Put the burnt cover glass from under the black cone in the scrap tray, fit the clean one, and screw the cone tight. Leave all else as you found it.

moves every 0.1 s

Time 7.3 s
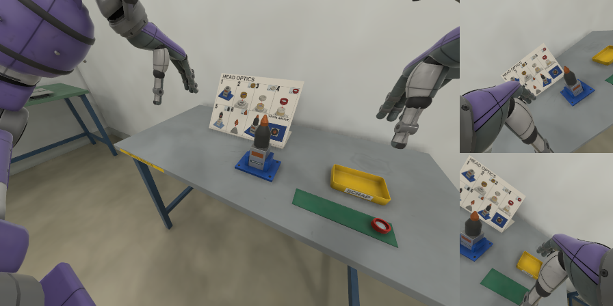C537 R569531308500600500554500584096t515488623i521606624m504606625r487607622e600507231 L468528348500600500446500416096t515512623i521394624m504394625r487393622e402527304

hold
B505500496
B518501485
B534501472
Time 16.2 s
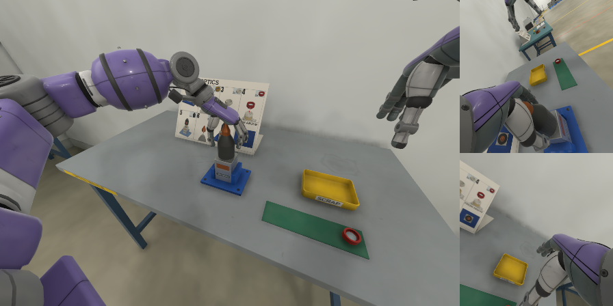C537 R569531308500600500554500584096t515488623i521606624m504606625r487607622e600507231 L498566349499600501401499517065t515493624i521413625m504414625r488413622e414525313

L501500500499554500500
L501500500500555500500
L501501500500554500500
L501501500500554501500e554493515
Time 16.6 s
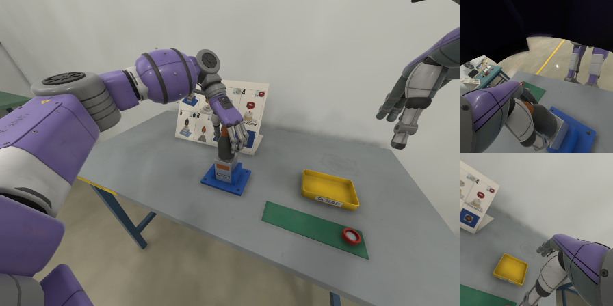C537 R569531308500600500554500584096t515488623i521606624m504606625r487607622e600507231 L498566349501600501444500583064t515493624i521413625m504414625r488413622e432525321

L500500499500553501500
L500499500500551501500i500501500r500503500e548493507
L501501500500546502500t500493500i500504500m500502500e542482501
L501500500501540502500t500499500i500502500m500501500r500501500e536468496
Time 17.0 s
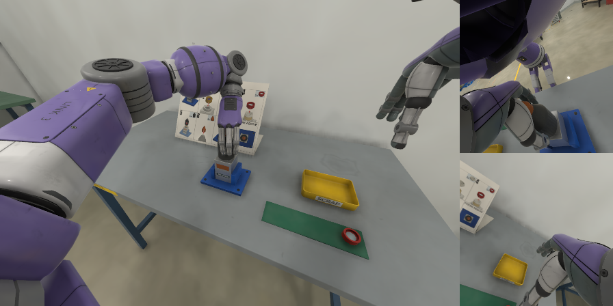C537 R569531308500600500554500584096t515488623i521606624m504606625r487607622e600507231 L498567349501600500512500599060t515490624i521416625m504414625r488415622e451521324

L499498500501530501500t500495500i500506500m500506500r500505500e526471495
L498498500500517501500t500496500i500505500m500511500r500510500
L499500500500506501500t500491500i500505500r500505500
Lt500496500i500505500m500505500r500505500
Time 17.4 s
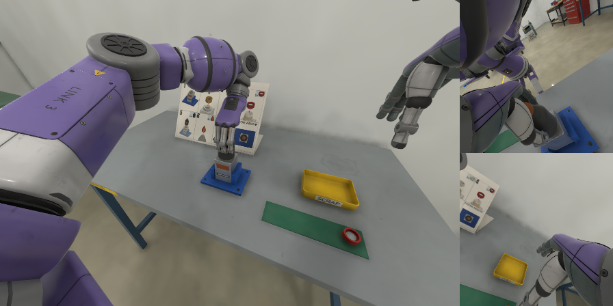C537 R569531308500600500554500584096t515488623i521606624m504606625r487607622e600507231 L498566349500600500534500594049t515486625i521421625m504423625r488422622e458513322

Lt500502500i500505500m500499500r500503500
Lt500496500i500502500m500502500r500505500
Lt501483497i500507499m500505499
L500500501500490500500t502472494i499513498m500508498
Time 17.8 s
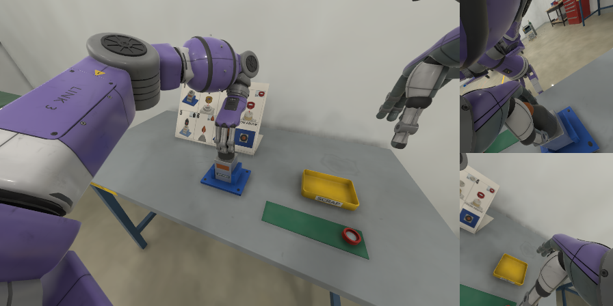C537 R569531308500600500554500584096t515488623i521606624m504606625r487607622e600507231 L498566349500600500532500595047t515485624i521422625m504423625r488427622e458513322

L500500500500469500500t502471493i499515497m500508498e482499499
L500500500500452500500t503471493i499518497m500511498r500501500
L500500500500447500500r500503500e456507498
L500500500500446499500r500502500e446513495
